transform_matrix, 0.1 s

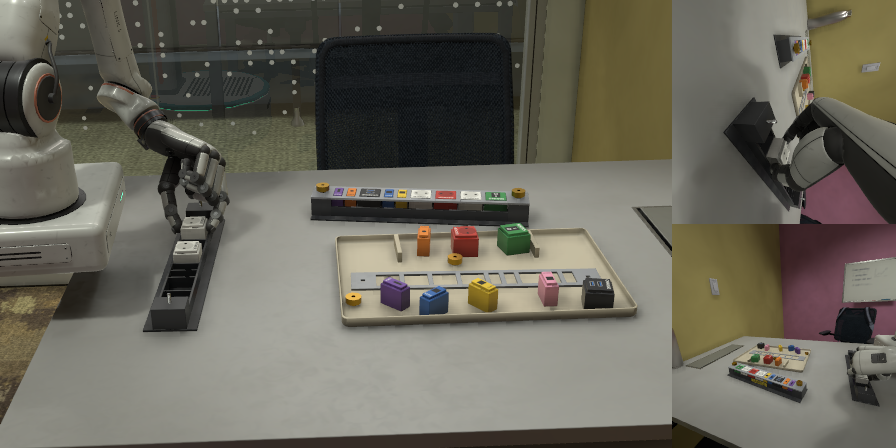R 304 155 44, -5 -68 -73, 99 -10 2, 22, tips 20 36 176, 21 96 178, 10 64 89, -14 61 79, -31 59 72. Base. Camera 420 -1419 741, 8 91 -41, 99 -10 -2
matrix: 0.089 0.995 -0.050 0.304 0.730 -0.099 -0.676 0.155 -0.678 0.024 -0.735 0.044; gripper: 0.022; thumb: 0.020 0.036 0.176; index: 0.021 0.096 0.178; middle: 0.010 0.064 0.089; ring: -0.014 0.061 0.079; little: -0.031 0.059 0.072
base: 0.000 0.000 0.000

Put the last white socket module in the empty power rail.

matrix: 0.089 0.995 -0.049 0.305 0.731 -0.099 -0.675 0.155 -0.677 0.024 -0.736 0.040; gripper: 0.008; thumb: 0.021 0.040 0.175; index: 0.022 0.092 0.177; little: -0.031 0.059 0.073
